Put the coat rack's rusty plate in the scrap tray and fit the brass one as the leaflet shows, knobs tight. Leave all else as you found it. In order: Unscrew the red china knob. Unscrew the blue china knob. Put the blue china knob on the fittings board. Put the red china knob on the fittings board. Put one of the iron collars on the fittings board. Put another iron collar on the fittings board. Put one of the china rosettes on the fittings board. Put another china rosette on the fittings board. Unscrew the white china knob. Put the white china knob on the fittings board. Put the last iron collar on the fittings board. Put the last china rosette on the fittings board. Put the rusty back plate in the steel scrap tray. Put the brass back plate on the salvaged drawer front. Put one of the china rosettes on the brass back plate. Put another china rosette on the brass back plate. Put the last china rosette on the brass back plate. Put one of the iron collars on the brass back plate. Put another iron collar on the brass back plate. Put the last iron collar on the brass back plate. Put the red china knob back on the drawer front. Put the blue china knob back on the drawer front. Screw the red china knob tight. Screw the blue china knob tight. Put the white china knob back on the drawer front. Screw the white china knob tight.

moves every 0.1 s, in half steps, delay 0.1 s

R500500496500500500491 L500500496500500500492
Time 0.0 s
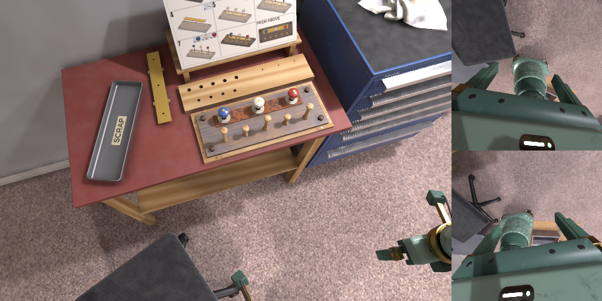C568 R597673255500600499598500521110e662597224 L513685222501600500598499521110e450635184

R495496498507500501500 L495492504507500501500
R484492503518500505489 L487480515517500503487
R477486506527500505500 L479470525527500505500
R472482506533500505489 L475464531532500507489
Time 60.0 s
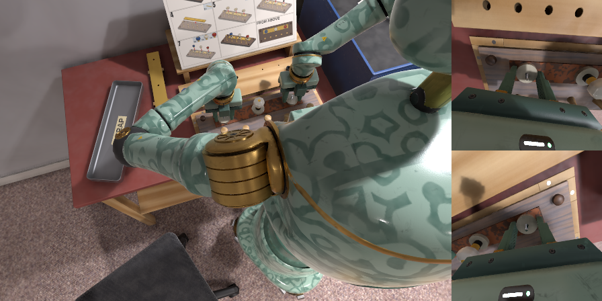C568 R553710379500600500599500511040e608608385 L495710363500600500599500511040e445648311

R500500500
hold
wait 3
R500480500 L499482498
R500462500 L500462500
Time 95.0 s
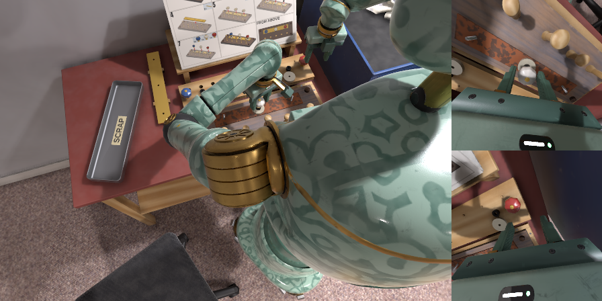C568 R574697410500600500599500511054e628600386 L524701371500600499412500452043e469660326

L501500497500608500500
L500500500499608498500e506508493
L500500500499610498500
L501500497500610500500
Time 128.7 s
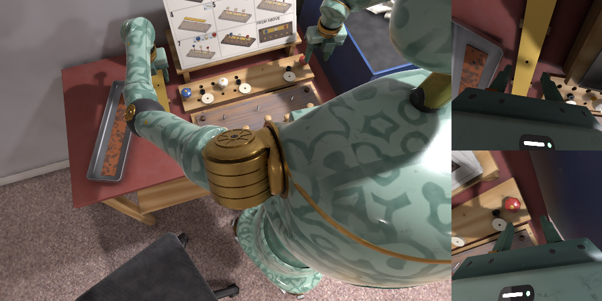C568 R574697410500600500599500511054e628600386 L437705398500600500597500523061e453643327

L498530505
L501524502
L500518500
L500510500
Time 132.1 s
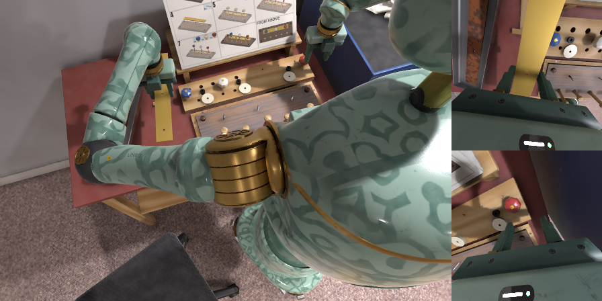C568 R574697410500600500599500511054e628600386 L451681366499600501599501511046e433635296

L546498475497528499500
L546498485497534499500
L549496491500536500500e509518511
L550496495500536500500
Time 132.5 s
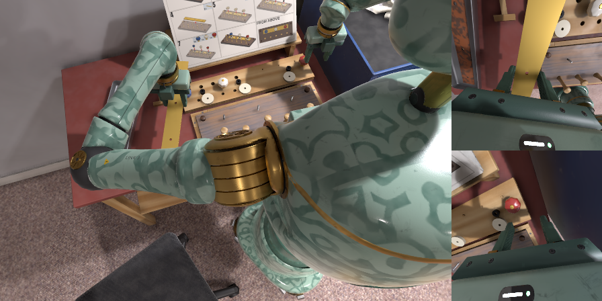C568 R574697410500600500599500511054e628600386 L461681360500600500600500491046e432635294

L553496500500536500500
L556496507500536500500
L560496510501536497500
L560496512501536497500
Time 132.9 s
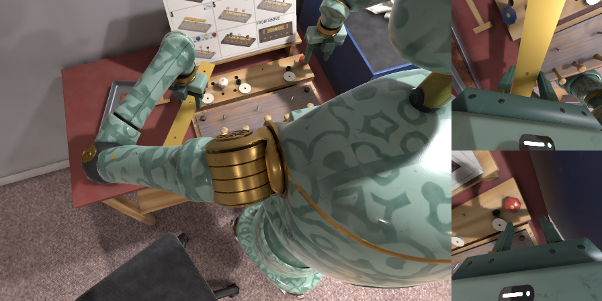C568 R574697410500600500599500511054e628600386 L473681360499600500594501465046e435639300

L560496512500536500500
L560496512500534500500
L559496513502534499500e532522540
L558496511502536499500
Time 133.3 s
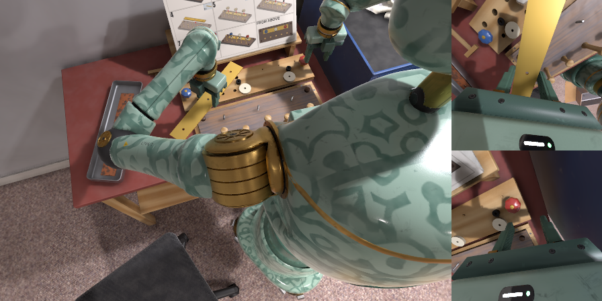C568 R574697410500600500599500511054e628600386 L485681363500600500581500441046e440642309

L560496510499536498500
L560496512500536500500
L559496513500536500500
L559496513500536500500e531500543
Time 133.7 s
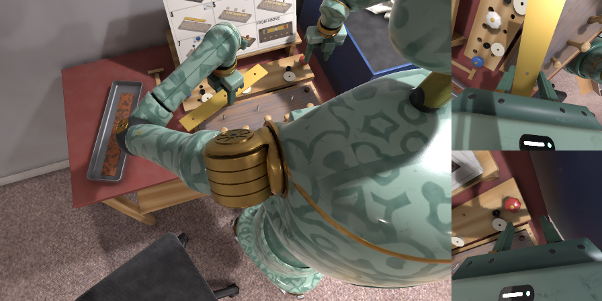C568 R574697410500600500599500511054e628600386 L498681366500600500561500421046e448646318

L558496511502536499500e533500542
L560496510502536499500e535500539
L560496512499532498500e534494541
L561496514499520498500e537492542
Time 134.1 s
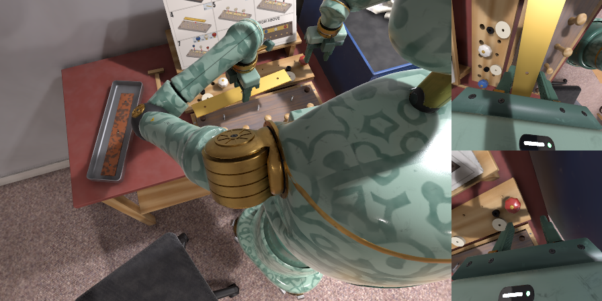C568 R574697410500600500599500511054e628600386 L509681368500600501540501408046e455647327

L559502513
L544514509502500499500
L526528504
L511540499
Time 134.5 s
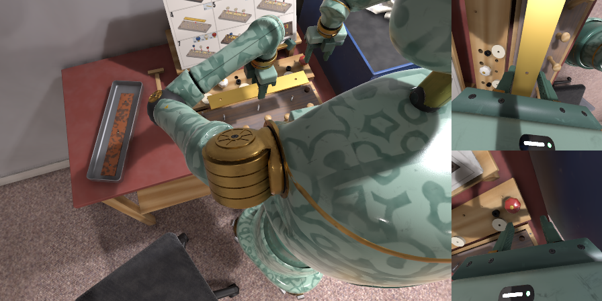C568 R574697410500600500599500511054e628600386 L523683371500600500528500404046e463647334

L503544497
L498546496
L498546496e515538471
L499544498e518538472
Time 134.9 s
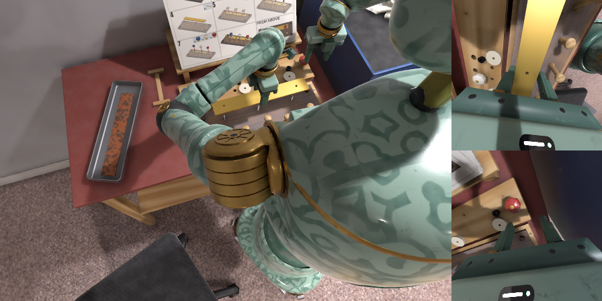C568 R574697410500600500599500511054e628600386 L524692372501600500529500404046e467654330

L499538498
L499528498
L499516498
L499506498
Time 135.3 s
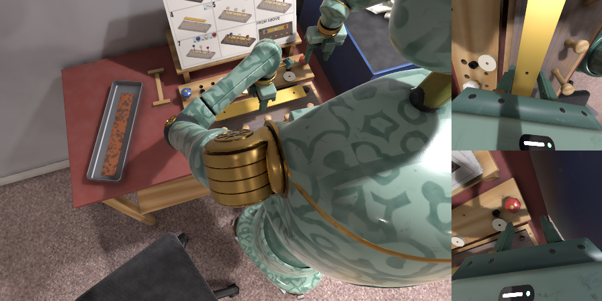C568 R574697410500600500599500511054e628600386 L524701372501600500529500404046e470661325

hold
L499496498
hold
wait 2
L500500500501502502500
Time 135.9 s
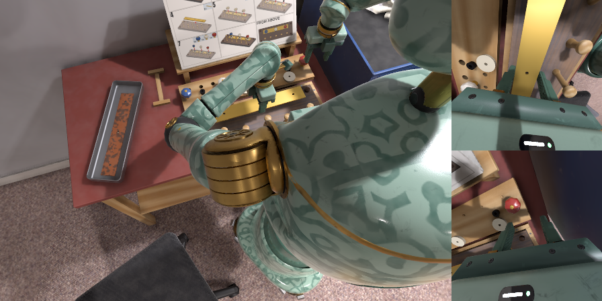C568 R574697410500600500599500511054e628600386 L524702371501600500529500404046e470661324

L500502500
L500504500
L500502500
L501502497
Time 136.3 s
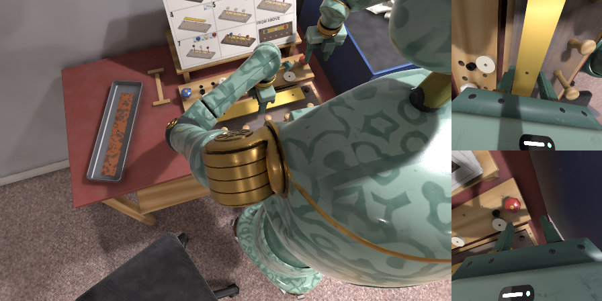C568 R574697410500600500599500511054e628600386 L524704372500600501528501404046e470662324

L501502497
hold
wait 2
L500498500
L500504500
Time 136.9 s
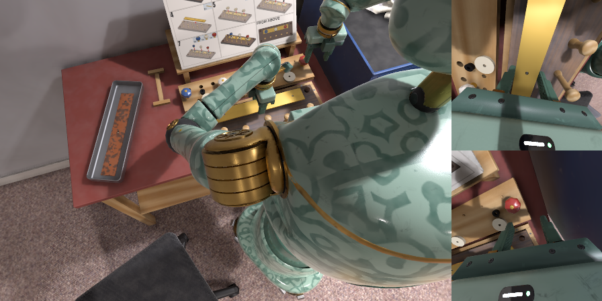C568 R574697410500600500599500511054e628600386 L524704371500600501528501404046e471662324

L501506497
L501506497
L500506500
L500506500
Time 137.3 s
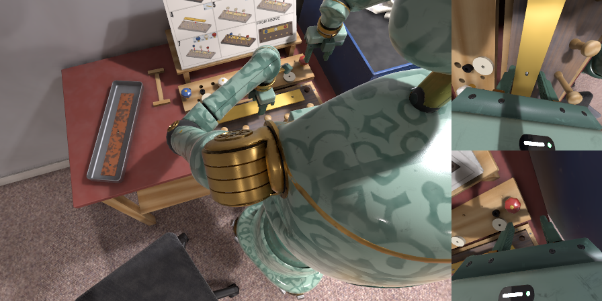C568 R574697410500600500599500511054e628600386 L524706371500600501528501404046e471663323

L500506500
L501508497
L501508497
L500506500
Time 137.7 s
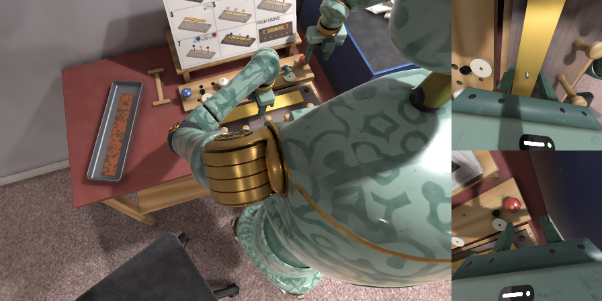C568 R574697410500600500599500511054e628600386 L524708371500600501528501404046e472664322

L500506500
L500506500
L501504497
hold
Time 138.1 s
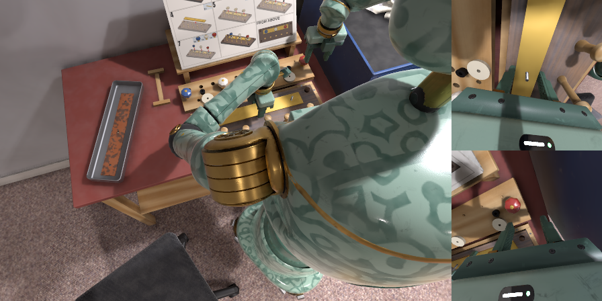C568 R574697410500600500599500511054e628600386 L524711371500600501528501404046e472665321

hold
L500498500
hold
L500502500500500500512
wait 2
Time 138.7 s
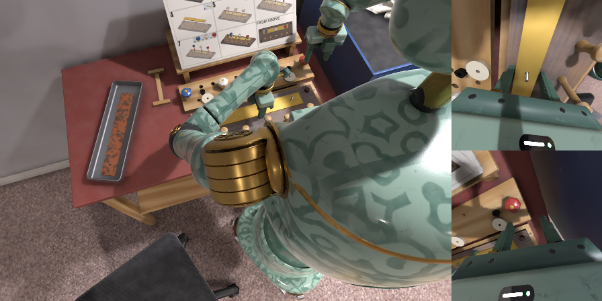C568 R574697410500600500599500511054e628600386 L524711371500600500528500404058e472665321

hold
L499492498
L499476498
L500458500
L499450503e491480519
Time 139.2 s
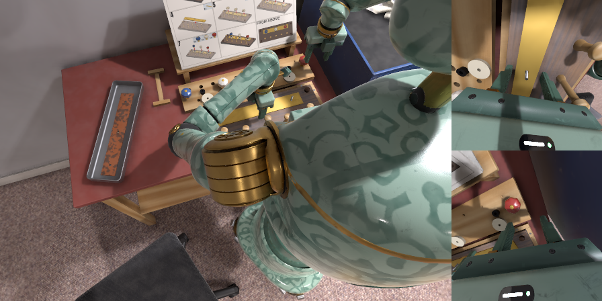C568 R574697410500600500599500511054e628600386 L524710371500600500528500404058e471664322

L498456505500496500500e493482519
L497474508500488500500e496486515
L493490514498472501500e499490512
L488496521498456501500e501492511
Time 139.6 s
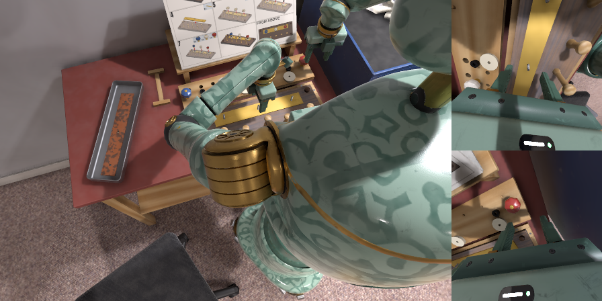C568 R574697410500600500599500511054e628600386 L524700372500600501532501405058e470660326

L486498531500438500500e501492513
L482502541502422499500e504492514
L479504549503412501497e508490516
L475504551501410502500e510490517
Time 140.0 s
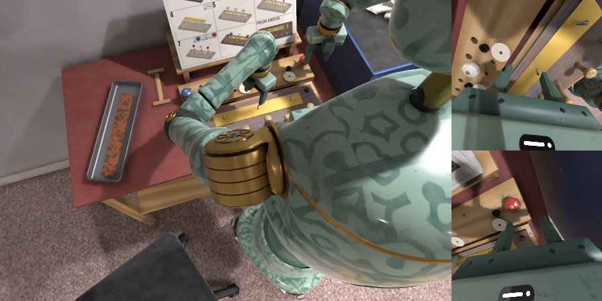C568 R574697410500600500599500511054e628600386 L520700379500600500570500429058e470659328

L478504548500414500500
L481502540502426499500
L486500531503442501500
L489500520503460501500
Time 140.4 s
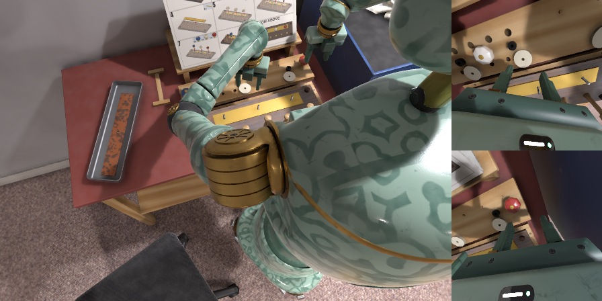C568 R574697410500600500599500511054e628600386 L515701389500600499599500484055e472656332

L493500514503476501500
hold
L500498500500498500500
hold
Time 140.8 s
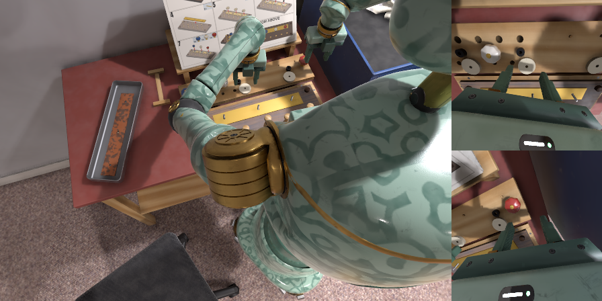C568 R574697410500600500599500511054e628600386 L514702393499600500600501504055e473655334

hold
L499516498
L499534498
L500540500
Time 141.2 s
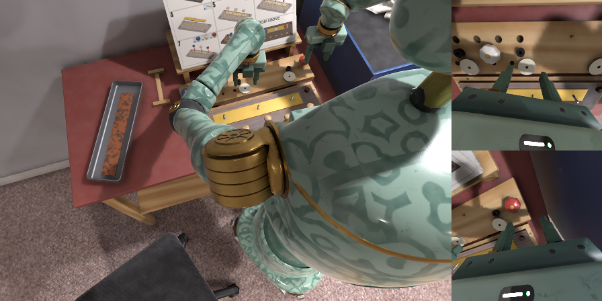C568 R574697410500600500599500511054e628600386 L514704393499600500600501504055e473656333

L500536500
L501526497
L501514497
hold
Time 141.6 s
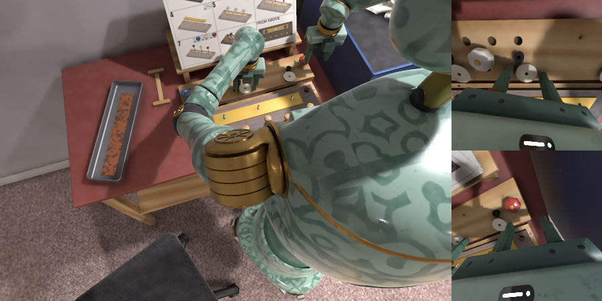C568 R574697410500600500599500511054e628600386 L514710393500600500600501504055e475658332

L500500500
L500500500500500500460
L500500500500500500460
L500498500500500500460
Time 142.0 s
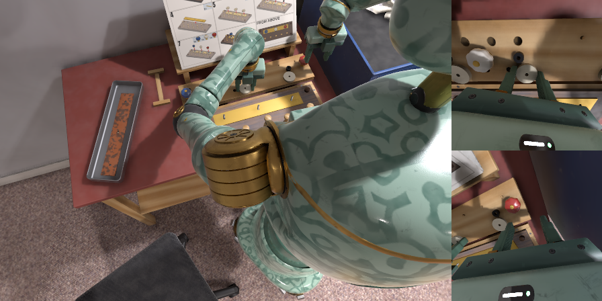C568 R574697410500600500599500511054e628600386 L514711393499600500600501504040e475659331

hold
hold
L499500498
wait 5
L502480499
L502458499
L502446495
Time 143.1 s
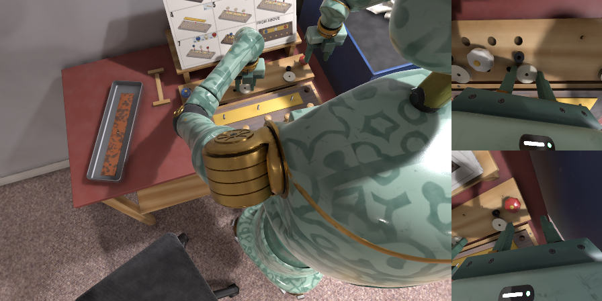C568 R574697410500600500599500511054e628600386 L514710393500600500600500504039e475658332

L504448489e489488505
L513464472
L523482454
L533496432
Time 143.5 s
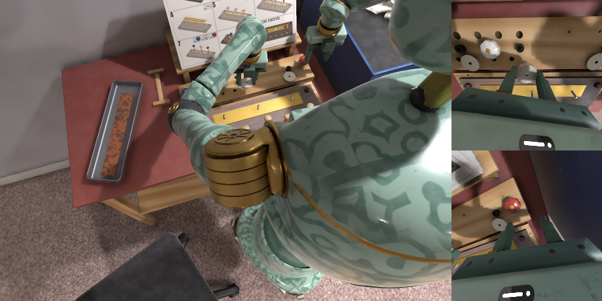C568 R574697410500600500599500511054e628600386 L515700390500600501600500504039e472656332

L538502419
L531502429
L525504449e497512484
L515510471
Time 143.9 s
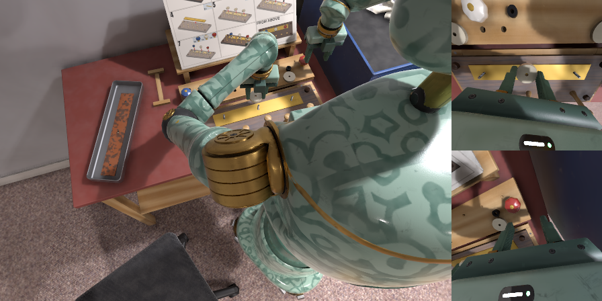C568 R574697410500600500599500511054e628600386 L522699375499600501600501504039e469658328

L508514488
L502510495
L499504498
hold
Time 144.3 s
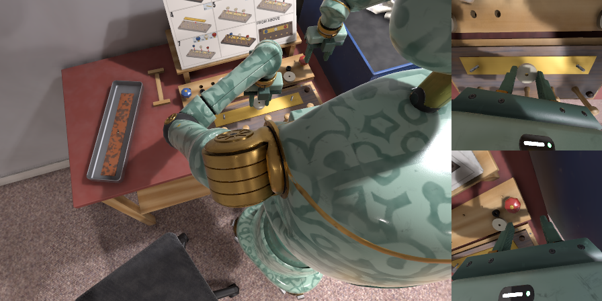C568 R574697410500600500599500511054e628600386 L524702371500600500600500504039e469660326

hold
L500502500
L500506500
L500506500
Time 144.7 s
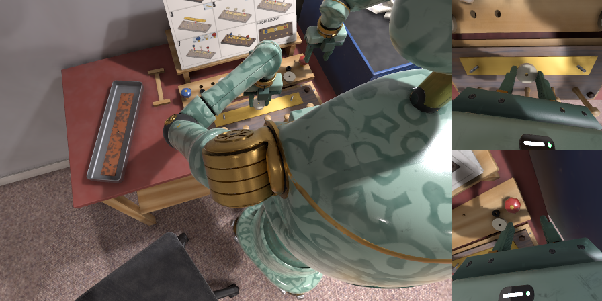C568 R574697410500600500599500511054e628600386 L524702372499600500600501504039e469660326

L500506500
L500506500
L500506500
hold
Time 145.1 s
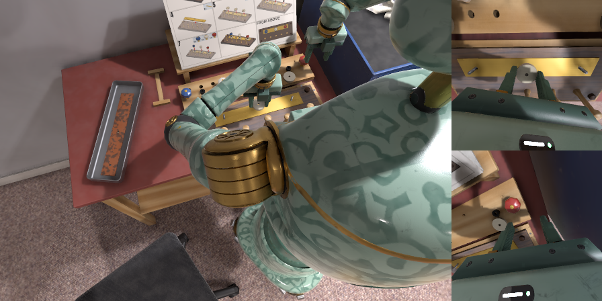C568 R574697410500600500599500511054e628600386 L524704372500600500600500504039e470661325

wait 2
L500502500
L500506500
L500510500
L500510500
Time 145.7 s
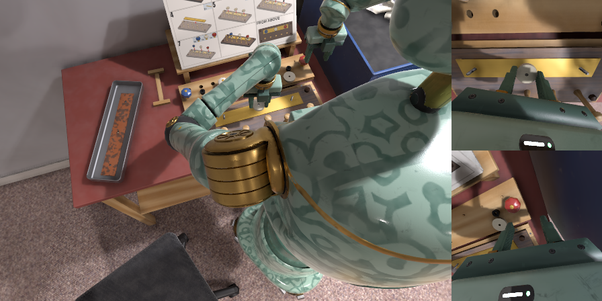C568 R574697410500600500599500511054e628600386 L524705372499600500600501504039e470661325

L500508500
L500508500
L500510500
L500510500
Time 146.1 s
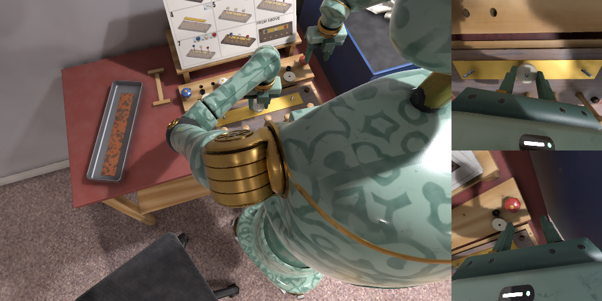C568 R574697410500600500599500511054e628600386 L524707372500600500600500504039e471662324

L500510500
L500510500
L499508498
hold
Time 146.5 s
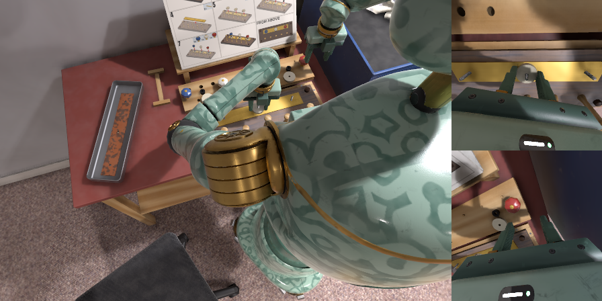C568 R574697410500600500599500511054e628600386 L524709372500600500600501504039e471663323

hold
L500502500500500500515
hold
L502500499
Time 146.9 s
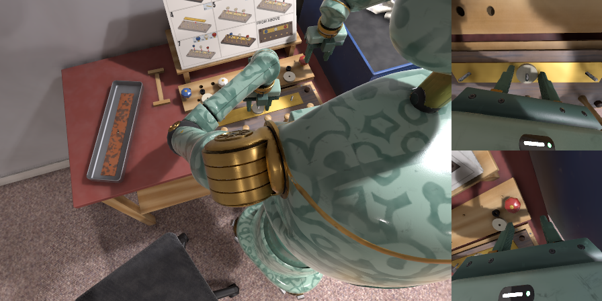C568 R574697410500600500599500511054e628600386 L524710372500600500600500505054e471663323

hold
R492498497 L502490499
R479498492 L502472499
R459500488 L497458499
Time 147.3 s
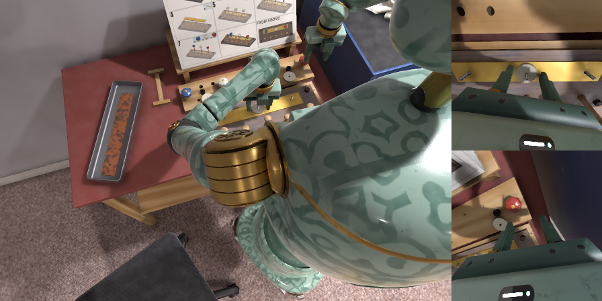C568 R574697410500600500599500511054e627600386 L524709372500600500600500504054e471663323

R439500482 L494454501e487482515
R431498479 L478462506
R433498478 L460480509500498500500
R446502483 L439494517500496500500
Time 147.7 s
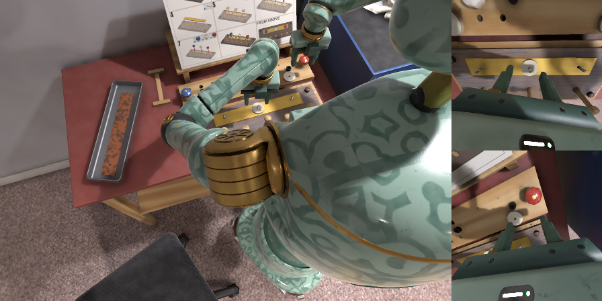C568 R560697406500600500599500511054e618601386 L521700373500600500600500504054e468659326

R466508487 L420502521
R482516495 L408504525500496500500e462492471
R493526499 L403504525500494500500e467492471
R499524498 L403504525500494500500e469490477
